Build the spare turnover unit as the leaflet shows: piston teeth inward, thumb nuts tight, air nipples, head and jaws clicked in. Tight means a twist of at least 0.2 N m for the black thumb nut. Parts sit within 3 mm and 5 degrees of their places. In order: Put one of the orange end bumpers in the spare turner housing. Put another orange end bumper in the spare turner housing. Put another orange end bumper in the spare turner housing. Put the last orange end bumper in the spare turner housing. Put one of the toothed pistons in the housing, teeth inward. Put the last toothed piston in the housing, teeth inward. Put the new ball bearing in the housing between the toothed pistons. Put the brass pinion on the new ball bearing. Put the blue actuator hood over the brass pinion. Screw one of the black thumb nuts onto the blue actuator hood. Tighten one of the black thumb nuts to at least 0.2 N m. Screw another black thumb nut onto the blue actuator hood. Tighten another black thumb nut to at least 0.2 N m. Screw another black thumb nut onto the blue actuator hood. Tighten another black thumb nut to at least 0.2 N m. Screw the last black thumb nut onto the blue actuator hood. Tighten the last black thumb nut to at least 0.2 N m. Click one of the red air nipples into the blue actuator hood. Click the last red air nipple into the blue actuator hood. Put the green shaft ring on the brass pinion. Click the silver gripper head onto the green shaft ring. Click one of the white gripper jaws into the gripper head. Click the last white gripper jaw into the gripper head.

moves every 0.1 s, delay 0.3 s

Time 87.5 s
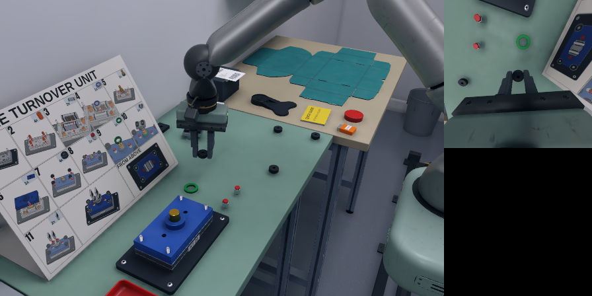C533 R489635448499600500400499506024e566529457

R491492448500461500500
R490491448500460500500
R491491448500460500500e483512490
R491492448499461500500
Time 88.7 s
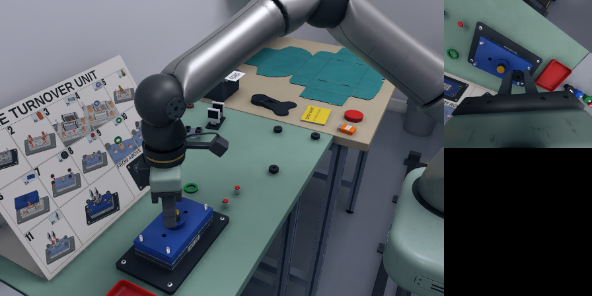C533 R478624383500600500511500401024e545543437

hold
hold
hold
hold
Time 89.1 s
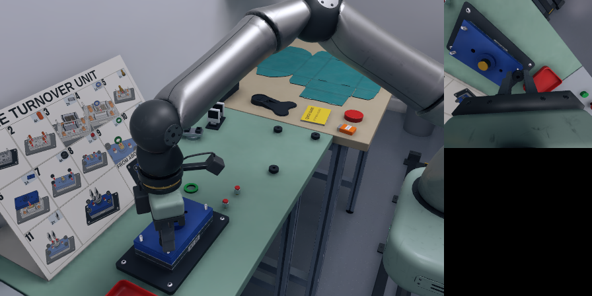C533 R477631375500600499531499405024e541547434

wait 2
R500504500
R500509500
R500510500
R500509500
hold
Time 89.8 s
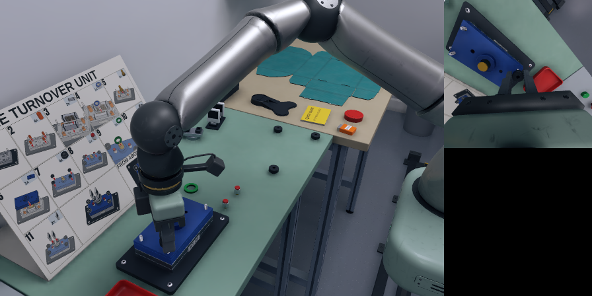C533 R477632375500600499531499405024e541547434

hold
R499500500500500501500
hold
R499500500500504500500
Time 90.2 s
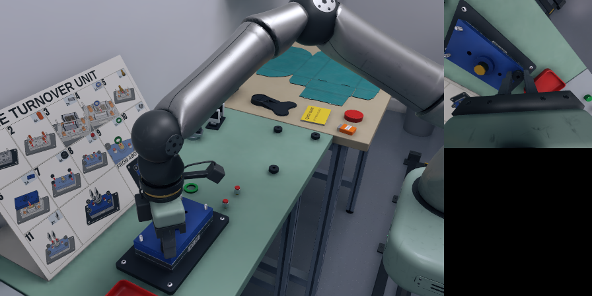C533 R478635376500600500531500405024e540549434

R499500500500523500500
R499501500500544501500e503492493
R499501500500554501500
R499501500500555500500
R499501500500555500500
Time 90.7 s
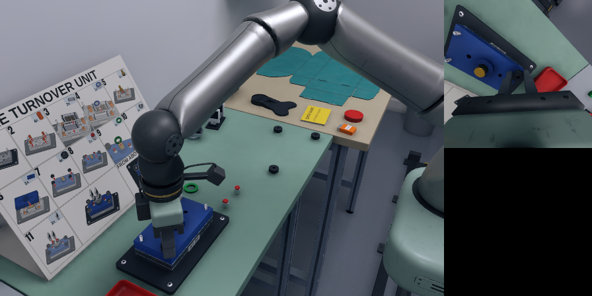C533 R478635376500600500517500401024e541547433

R499501500500556500500
R499501501500556500500
R499501501501555500500
R500501501501555500500e503492486
